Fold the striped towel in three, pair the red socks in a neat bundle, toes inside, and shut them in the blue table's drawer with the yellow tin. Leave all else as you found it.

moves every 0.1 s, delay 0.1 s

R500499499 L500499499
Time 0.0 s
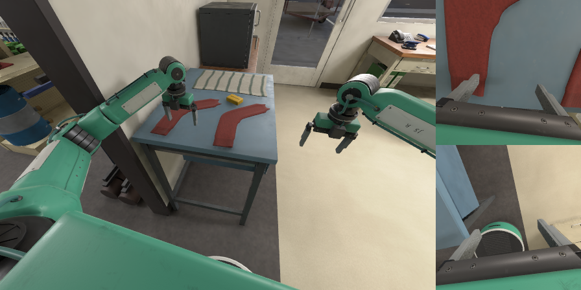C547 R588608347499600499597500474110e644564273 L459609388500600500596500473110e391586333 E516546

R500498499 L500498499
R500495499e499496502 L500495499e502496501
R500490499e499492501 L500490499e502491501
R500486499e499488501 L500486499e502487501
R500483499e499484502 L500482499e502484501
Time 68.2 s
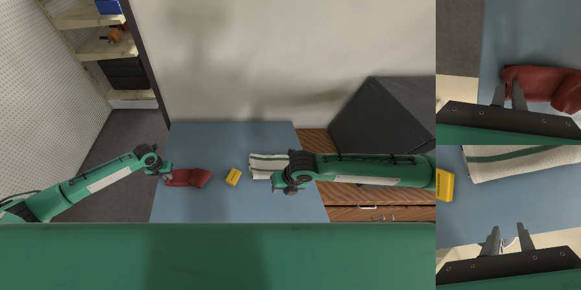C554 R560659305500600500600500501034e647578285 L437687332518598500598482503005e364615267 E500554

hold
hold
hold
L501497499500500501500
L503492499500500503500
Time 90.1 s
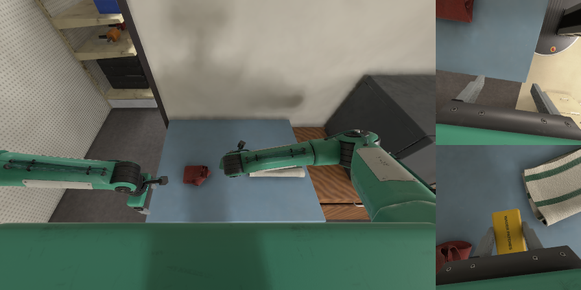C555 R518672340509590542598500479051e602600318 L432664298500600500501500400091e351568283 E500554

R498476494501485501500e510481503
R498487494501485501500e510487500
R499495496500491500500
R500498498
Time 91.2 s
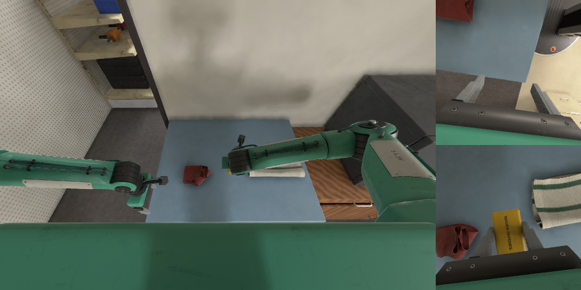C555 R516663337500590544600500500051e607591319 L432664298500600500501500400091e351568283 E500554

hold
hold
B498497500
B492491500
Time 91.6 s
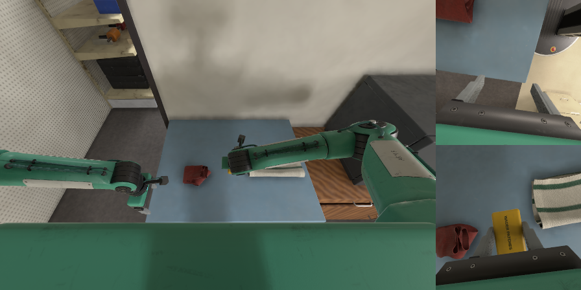C555 R516663337500590543600500500051e607591319 L432664298500600500501500400091e351568283 E500554

B484483500
B477474500
B471466501
R503499498 B465460501
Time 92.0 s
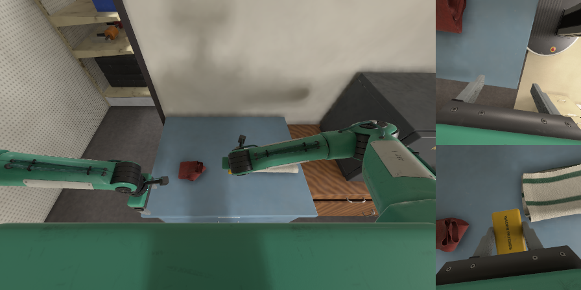C555 R517663337500590543600500500051e607591320 L433664298500600499501499400091e350568284 E500554

B461456501
L500500499 B459453501
B458453502
B459454502
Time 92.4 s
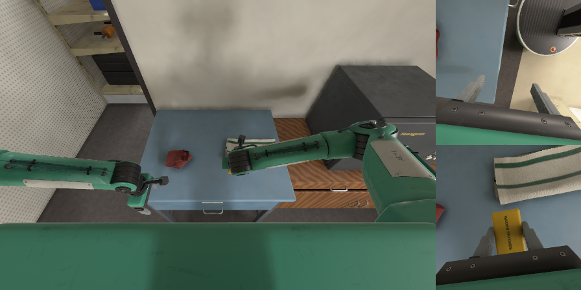C555 R517663337500590544600500500051e605591321 L432664298500600500501500400091e348568285 E500554

B462457501
B467462500
B472469500
B479476501
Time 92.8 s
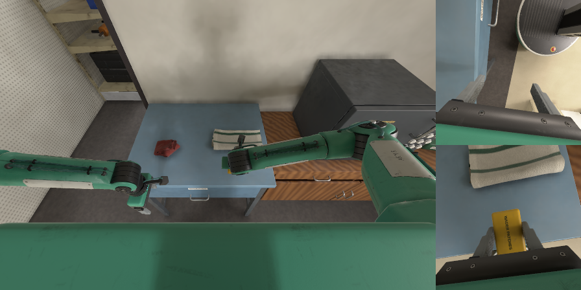C554 R516663338499590544600501500051e604591321 L432664299500600500501500400091e348568285 E500554

B486484501
hold
hold
hold
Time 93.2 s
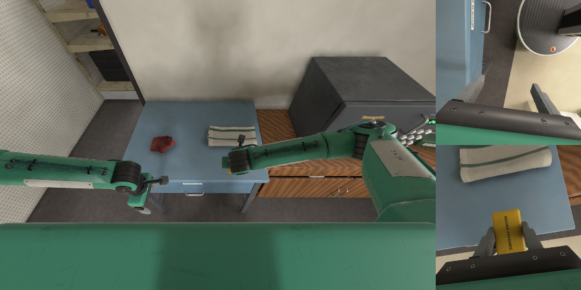C554 R516663338499590544600501500051e606591320 L432664299500600500501500400091e350568284 E500554

hold
hold
hold
hold
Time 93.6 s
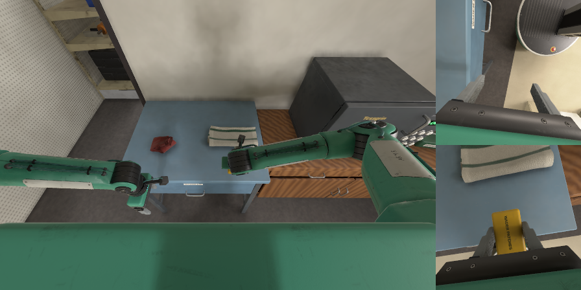C555 R516663337500590544600500500051e607591319 L432664298500600500501500400091e351568283 E500554

hold
hold
L505508499505500500500
L510518498512500500500
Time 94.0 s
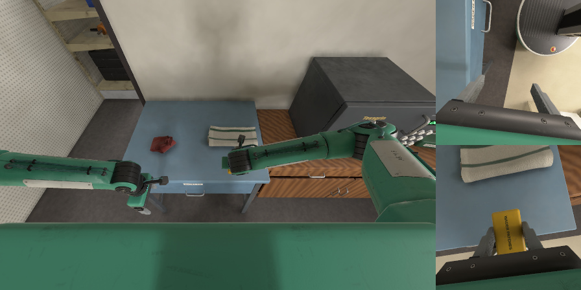C555 R516663337500590543600500500051e607591319 L432664299500600501501501400091e351568283 E500554

L516530498519500500500
L520538499525500500500
L525544500528500499500
L527545501529500499500e533565505
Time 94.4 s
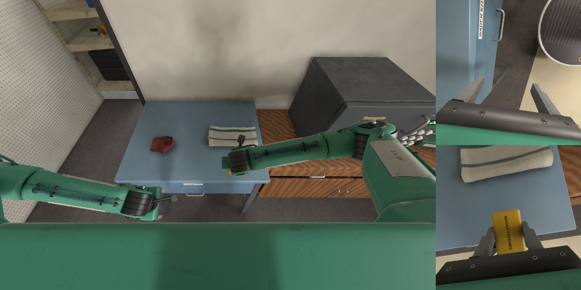C555 R516663337500590544600500500051e607591319 L439679298499595531500531405091e356583286 E500554

L530545505529500499500e540565504
L533543511527500499500e544560502
L533541516524500499500e546553500
L533539517522500500500e547547499
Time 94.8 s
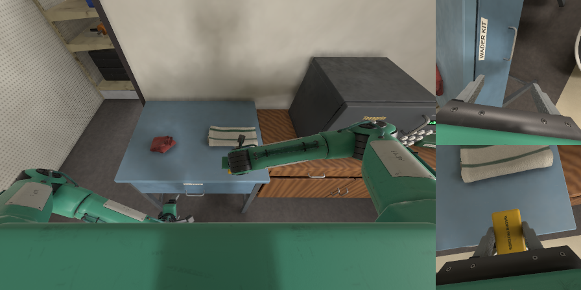C555 R516663338500590544600500500051e607591319 L452699303500575567500567425091e372610288 E500554

L526530514517500500500e539535498
L518520509511500500500
L509510505506500500500
L503503501
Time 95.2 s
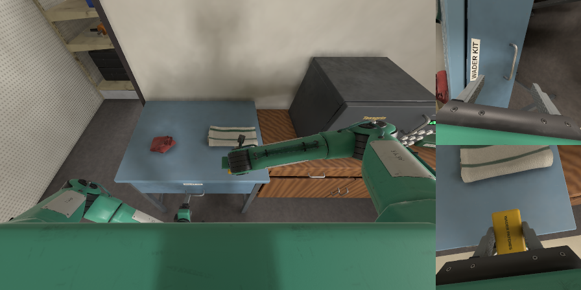C555 R516663338500590543600500500051e607591319 L462711308500558582500582442091e389627287 E500554

hold
hold
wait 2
L499499500
L498500501
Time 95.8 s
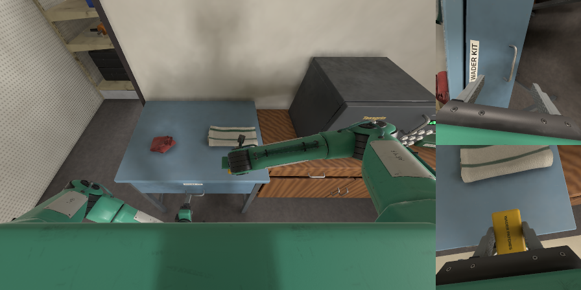C555 R516663338500590544600500500051e607591319 L462711309500557582500582443091e390628286 E500554

hold
hold
L500500500500500500488
L500504503
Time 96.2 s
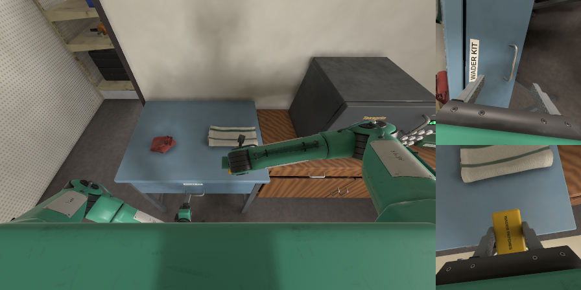C555 R516663338500590544600500500051e607591319 L462712309500557582500582443090e390627286 E500554

L500510508500500500474
L500517514
L499521519500500500484
L500521521e511502506
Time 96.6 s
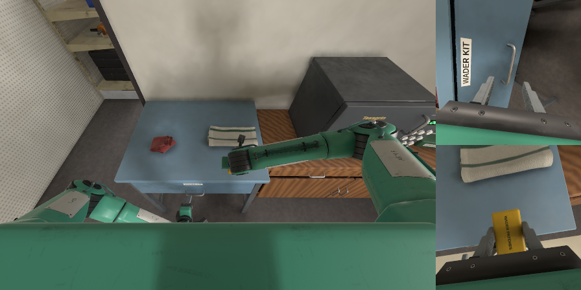C555 R516663338500590544600500500051e607591319 L461718314500557582500582443045e392628287 E500554

L501518521500500500486e512502507
L500514519e509501505
L500510514500500500481e507501504
L500505507
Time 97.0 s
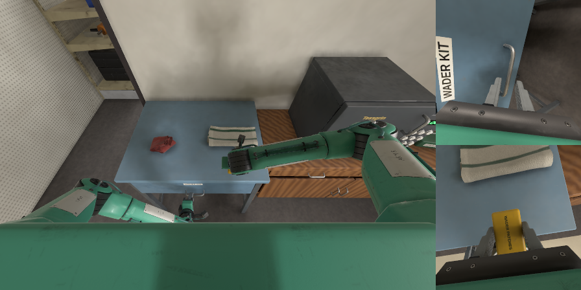C555 R516663338500590544600500500051e607591319 L461725323500557582500582443018e396629289 E500554

L500503501
L500503500499500500492
hold
hold
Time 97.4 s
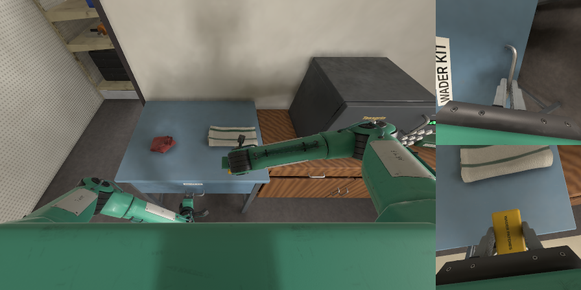C554 R516663338500590544600500500051e607591319 L461726325500557582501582443008e397629290 E500554

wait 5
L499502495
L499502491
L499502479
L499502464
L499502449e498510484
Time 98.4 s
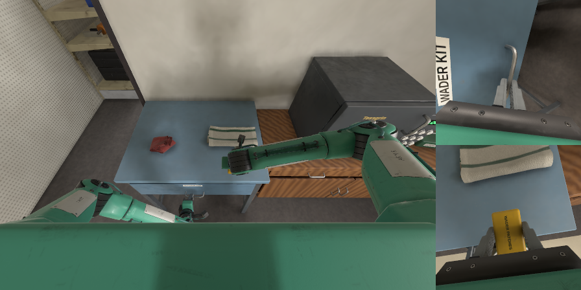C555 R516663337500590543600500500051e607591318 L461725320500556583501583444008e396630287 E500554

L499502442e499511482
L499502440e495514471
L498502439e492515464
L498502439
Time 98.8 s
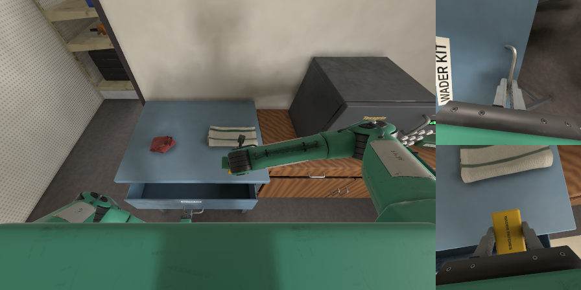C555 R516663337500590544600500500051e607591319 L461726299500556583501583444008e395635279 E500554

L498502439
L498502439
L497502440e496512462
L497501446
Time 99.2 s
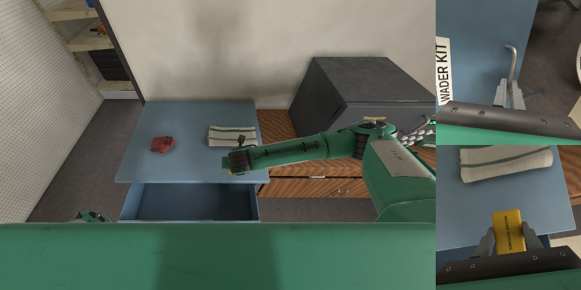C555 R516663337500590543600500500051e606591319 L461726276500556583501583444008e395641265 E500554

L497501453e497507469
L497501466e497504474
L497501479e496501482
L497501488e497500490
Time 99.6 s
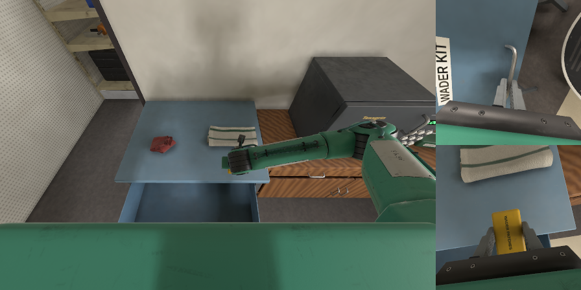C555 R516663338500590544600500500051e607591319 L462726261500556583500583444008e394645252 E500554

hold
hold
L500500499500500500500
hold
hold
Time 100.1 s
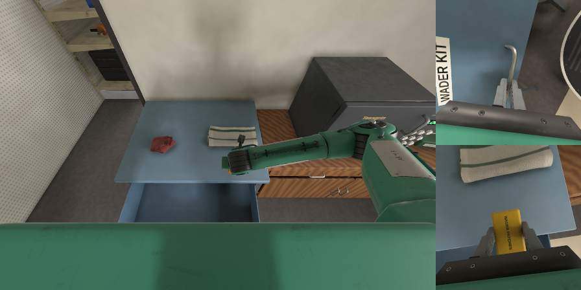C555 R516663338500590543600500500051e606591319 L462726260500556583500583444008e394645250 E500554

hold
L500500500
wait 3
L500500500500500500510
hold
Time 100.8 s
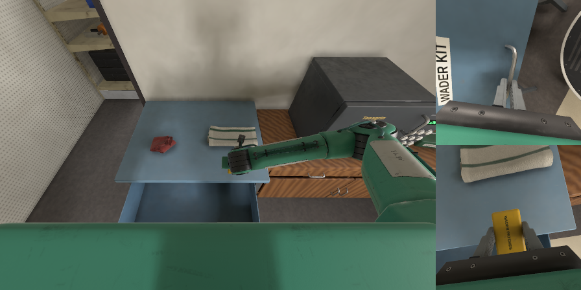C554 R516663338500590544600500500051e607591320 L462726260500556583500583444008e394645250 E500554

L500500500500500500522
R500499497 L499499497
R500500494 L498499493499500500509
R499504482 L498496488498500501500
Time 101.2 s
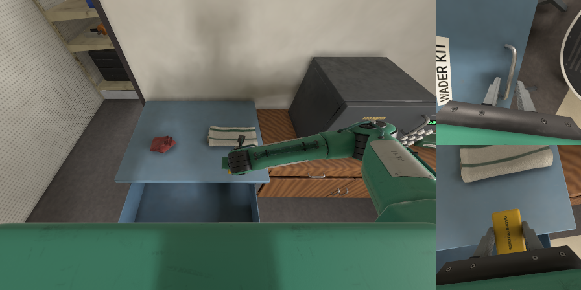C555 R516663337500590544600500500051e607591319 L462726259500556583500583444040e394645250 E500554

R498510466 L498491484
R497520458e492521494 L494482483497500500500
R497531459e489526492 L487472484492500500500
R497542469e490529489 L476465491486500500500e455472498
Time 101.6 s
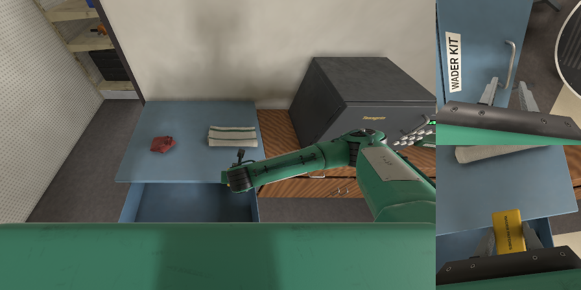C554 R515670323499590544600500500051e605598318 L459720253500561579500579439040e390643248 E500554

R499552481e491529486 L468459501481500500500
R500555490e491526486 L463457507479499500500
R501554496500500500500e491524487 L463458510478497499500
R501551501e490520489 L465462517477489496500
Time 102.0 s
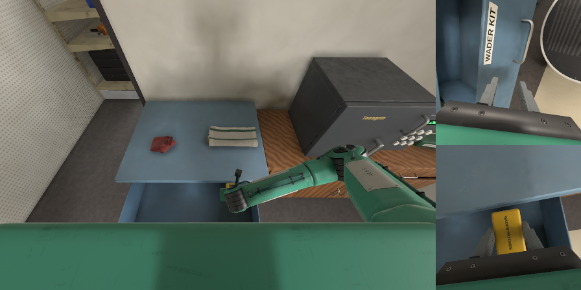C554 R515693316500590544600500500051e601610312 L446702253499581558501558419040e369627250 E500554

R501548506e489517491 L467468527477479494500
R502542512e490513494 L470474534477472492500
R501536518e490510497 L474477536478469492500
R501532520e488508498 L476479537479469492503
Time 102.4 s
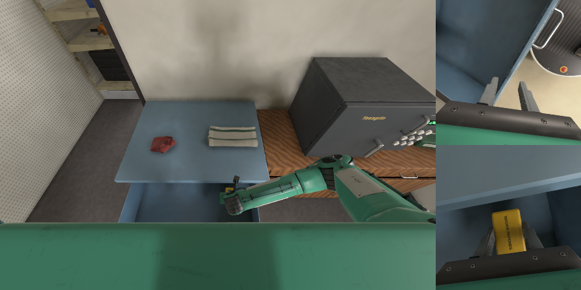C554 R515714320500590544600500500051e596618308 L431689266495597525536525410040e351601255 E500554

R501531520e487509498 L478480541481470492500
R501528515e488509497 L484482547485474493511
R502522508500500500500 L490485553491479494500
R501513503 L494488556495484495508
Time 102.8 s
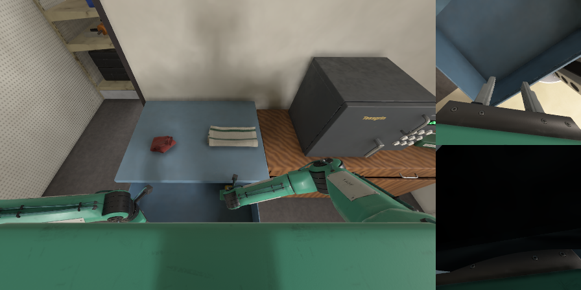C555 R515728328500590544600500500051e591622306 L422680286502600500573498431051e345584258 E500554

R501507500 L496490559497486496500
L497491559498487496509
L497491560498486496500
L496490560498486496509
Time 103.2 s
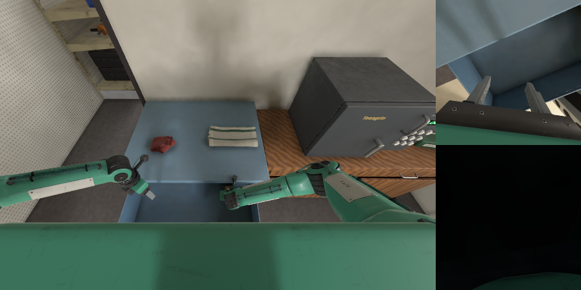C555 R515731328500590544600500500051e589624305 L419676313510599496586490449068e346582264 E500554

L496490561499486496500e511502526
L496490560499487496508
L496490560498487496500
L496490561498486496508
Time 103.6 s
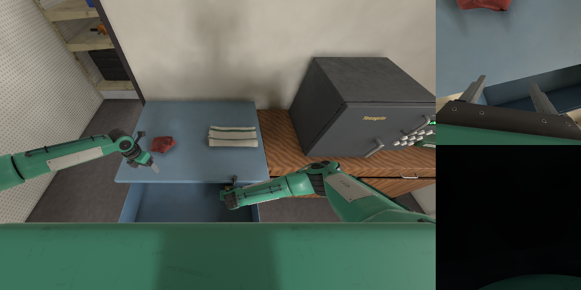C555 R515731328500590544600500500051e589624305 L417672340518598496593482469085e351584275 E500554

L496490561499486496500
L497490560499486497509
L497490558499487497500e525505533
L497491552499488497503e525503531
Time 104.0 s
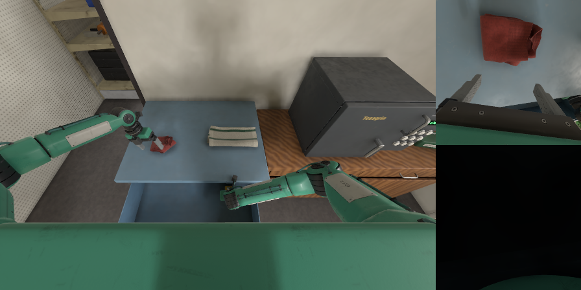C555 R515730328500590544600500500051e590624305 L414668368525597498596475490102e359588288 E500554

L497494538500491498500
L499496521500495499500
R500499499 L500497507
hold
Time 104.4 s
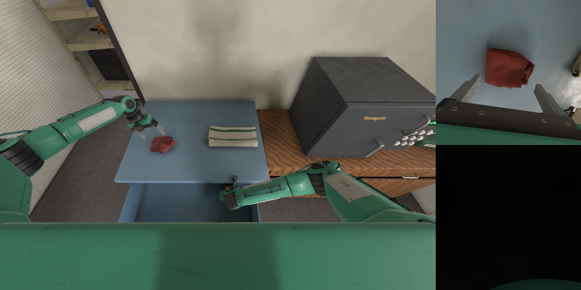C555 R515730328500590544600500500051e589624304 L413666382528596499596472502105e367588297 E500554

hold
L501500499
hold
hold
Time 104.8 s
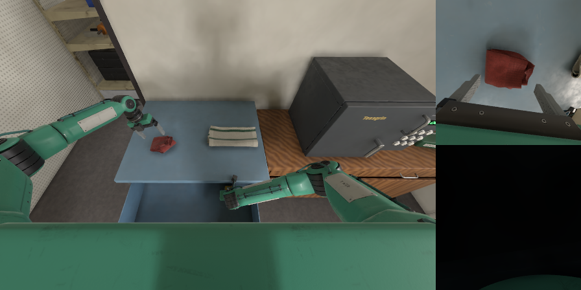C555 R515730328500590544600500500051e589624305 L413666382528596500596472501105e367589298 E500554

R500499500
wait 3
R501501499 L502499499
R501503499
R500504499
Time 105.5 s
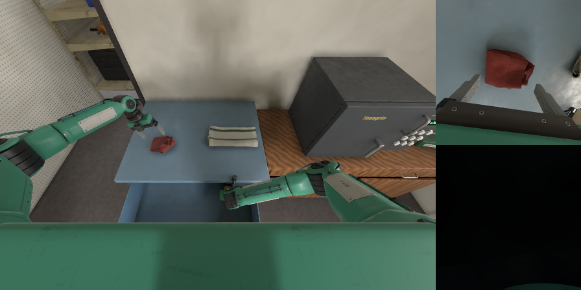C555 R515731328500590544600500500051e589624304 L413666382528596500596472501105e368589298 E500554

R500504499
R500505499
R501505499
R501505499
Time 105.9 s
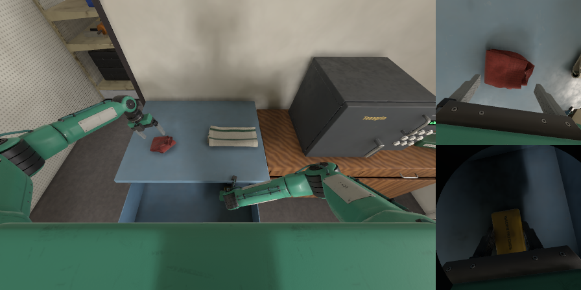C555 R515733328500590544600500500051e588625304 L413666382528596500596472501105e368589298 E500554

R501499499
hold
hold
hold
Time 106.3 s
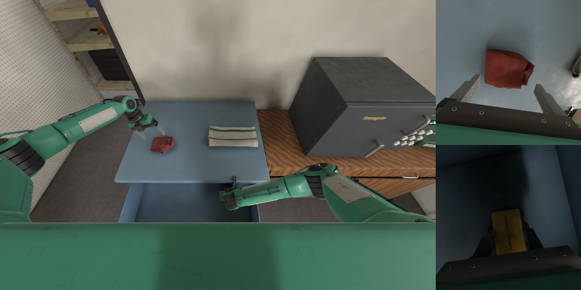C555 R515733328500590544600500500051e588626303 L413666383528596500596472501105e368589298 E500554

hold
hold
L501500499
L502511500
L503523501500500501500
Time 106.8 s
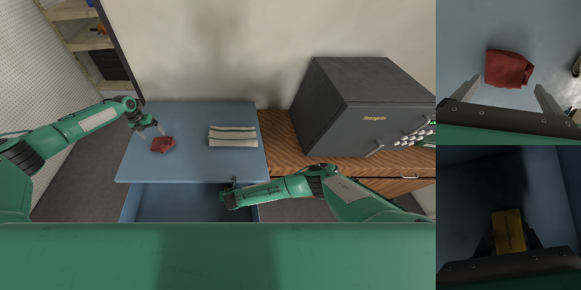C555 R515733328500590544600500500051e588626303 L413666382528596500596472501105e368589298 E500554

L504532501
L504534501501499501500
L501525500
L499511500
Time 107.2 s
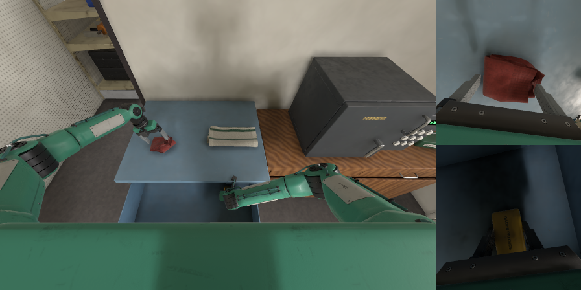C555 R515733328500590544600500500051e588626303 L414679383527596500596473502105e373595300 E500554

L499503499
L501501499
hold
hold
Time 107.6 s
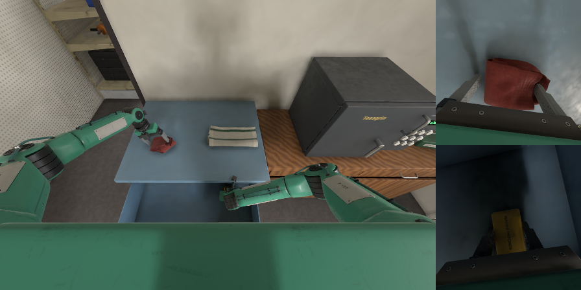C555 R515733328500590544600500500051e588626303 L414683384527596501596473502105e374597300 E500554

L501499499
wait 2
L501501499
L502503499
L502503499
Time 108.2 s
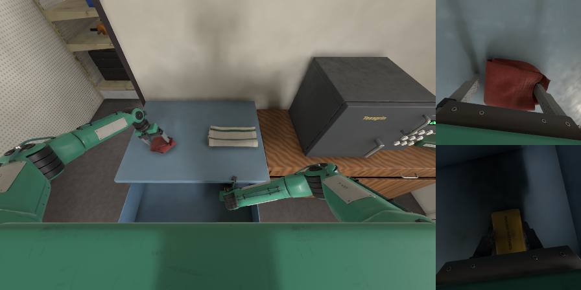C555 R515733328500590544600500500051e588626303 L414683384527596501596473502105e374597300 E500554

hold
hold
L502503498499500498474
L504504498
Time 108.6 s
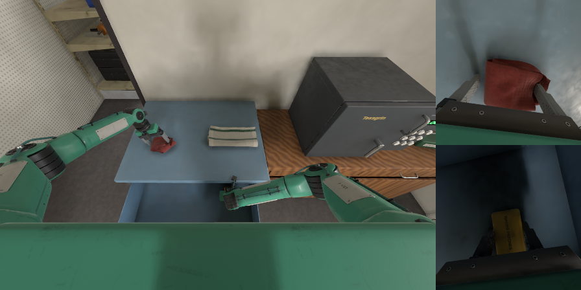C555 R515734328500590544600500500051e588626304 L414684384525597501597475502105e374597301 E500554

L505505498500501498460
L506503499500501498490
L504502499500500499490
L503504499500500499490
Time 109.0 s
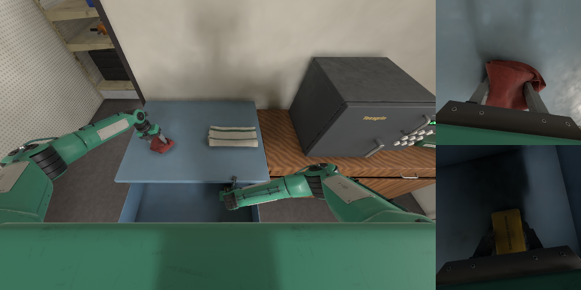C555 R515733328500590544600500500051e588626304 L415685384527596500596473502067e375598301 E500554

L503505499500500499490
L504503499500501499490
L502504499500501500490
L502503499500500499490
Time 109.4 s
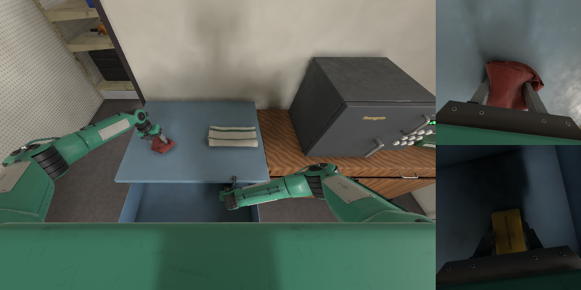C554 R515734329500590544600500500051e588626304 L415685384527596500596473502057e376598301 E500554

L501501500500500499490
L500501500500500500490
L500500499501500500490
L500500498501500500490
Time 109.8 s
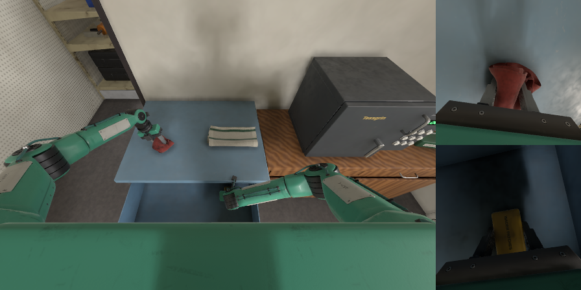C555 R515733328500590544600500500051e588626303 L416685384528596500596472502040e376599301 E500554

L500500498500500501490
L499501498500500501490
L499502499500500501490
L498502498500500501490
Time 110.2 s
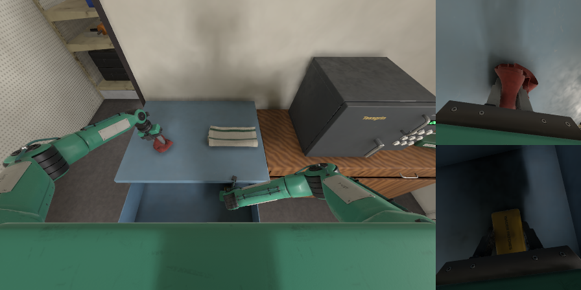C555 R515733328500590544600500500051e588626304 L416685384528596500596472502024e376599301 E500554

L498502498500500501490
L498503498500500501490
L498503498500500501491
L498503498500500501491
hold
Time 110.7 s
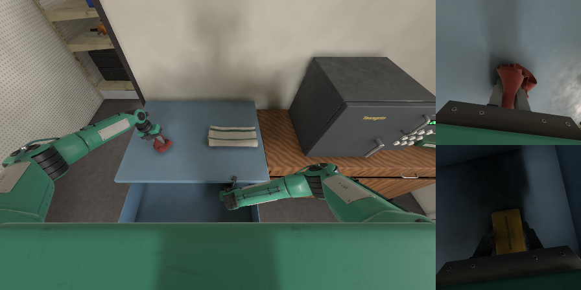C555 R515733328500590544600500500051e588626304 L416685384529596501596471502019e375599301 E500554

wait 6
R500499499500500500490 L498496497
R500499499500500500510 L498488494
R500499499500500500506 L499478489
R500497499500500500517 L501470482
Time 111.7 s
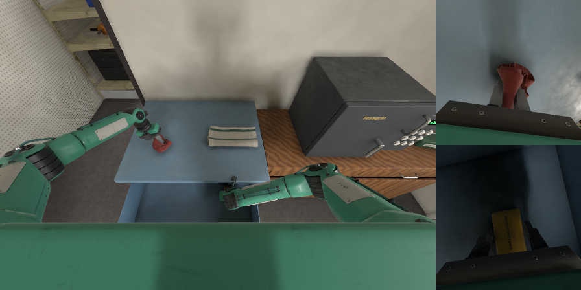C555 R515733328500590543600500500060e588626303 L416682382528596500596472502018e374597299 E500554

R501490497 L503474467
R501482494500500500519 L505484453500501500500e473488475
R500471488 L506491445e473489471
R501462482 L507495441e475490470
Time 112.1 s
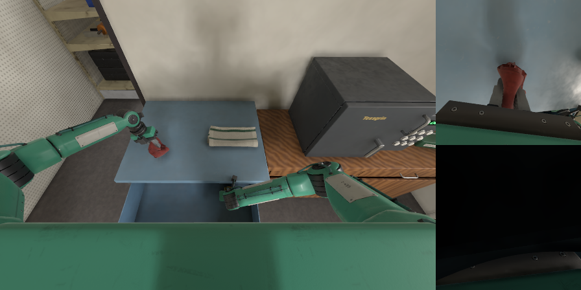C555 R515728326500590543600500500079e590624304 L418673367527596501596473501018e363592290 E500554

R501455478e517486506 L508497439
R501450477e516485506 L508496440499501500500
R501445483e515482509 L508496439
R501444491e513479511 L507497440
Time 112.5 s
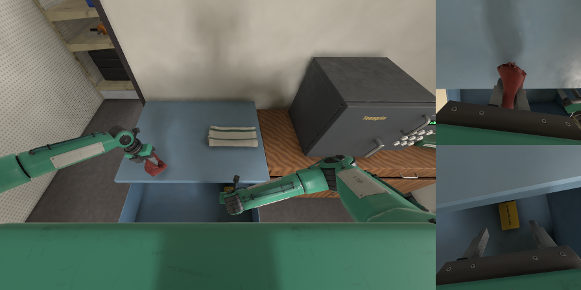C555 R515707317500590543600500500079e598618307 L422671340527596500596473501018e352586276 E500554

R501442499e511476513 L507499441
R500442506498500500500e510472515 L507503443
R501447515492500500500e510467517 L505514447
R502452524488500500500e511463517 L503526454
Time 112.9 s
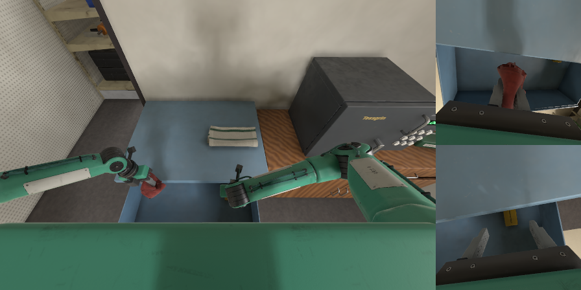C554 R515682318500591541600500500079e603608312 L425673315527596500596473501018e345582263 E500554

R505458532486500500500e512463514 L501538464
R510465536485500500494e512465510 L501546475
R520476540487500501500e518470503 L501551485
R530487541491500501496e522477496 L500552493
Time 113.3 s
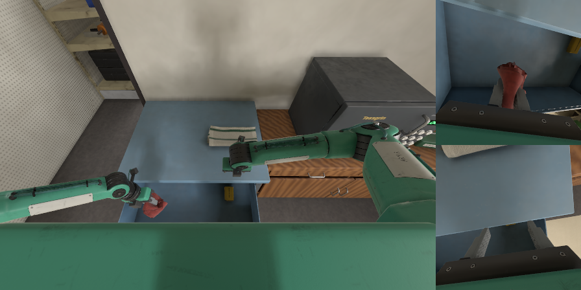C555 R519665333500598520600500501073e608592318 L425691301528596499596472501018e345586258 E500554

R537493542493501500500e522482493 L501553497501500501500
R540495544493501500495e517485494 L501553498
R539497542493500500500e513488495 L499548498
R538496543494500500496e508491497 L498543499
